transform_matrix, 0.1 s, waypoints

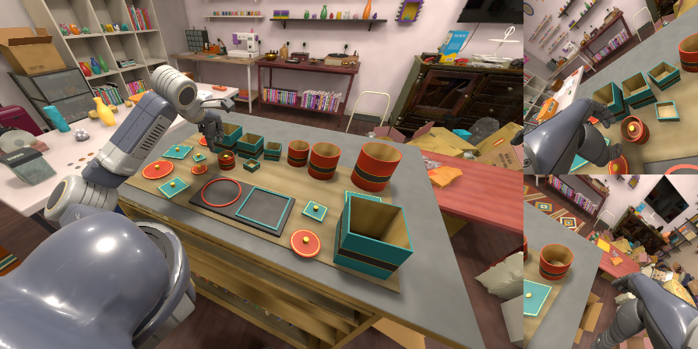R 555 -152 254, 0 0 -100, 100 0 0, 96, tips 15 -12 123, 21 106 124, 4 106 125, -13 107 122, -28 104 102. L 452 484 105, 2 4 -100, -90 -44 -4, 36, tips 15 -22 125, 24 -73 125, 6 -72 125, -10 -40 66, -21 -39 60. Base. Head 36 40. Camera 103 50 427, 62 45 -64, 58 -81 0
right matrix: 0.000 1.000 -0.002 0.555 1.000 0.000 0.000 -0.152 0.000 -0.002 -1.000 0.254; gripper: 0.096; thumb: 0.015 -0.012 0.123; index: 0.021 0.106 0.124; middle: 0.004 0.106 0.125; ring: -0.013 0.107 0.122; little: -0.028 0.104 0.102
left matrix: 0.444 -0.896 0.022 0.452 -0.895 -0.443 0.038 0.484 -0.024 -0.037 -0.999 0.105; gripper: 0.036; thumb: 0.015 -0.022 0.125; index: 0.024 -0.073 0.125; middle: 0.006 -0.072 0.125; ring: -0.010 -0.040 0.066; little: -0.021 -0.039 0.060
base: 0.000 0.000 0.000
head: 0.621 0.697

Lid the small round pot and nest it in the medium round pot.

right matrix: 0.000 1.000 -0.001 0.555 1.000 0.000 0.000 -0.151 0.000 -0.001 -1.000 0.254
left matrix: 0.444 -0.896 0.003 0.401 -0.896 -0.444 0.003 0.522 -0.001 -0.004 -1.000 0.071; ring: -0.010 -0.040 0.065
base: 0.000 -0.001 0.000
head: 0.618 0.697
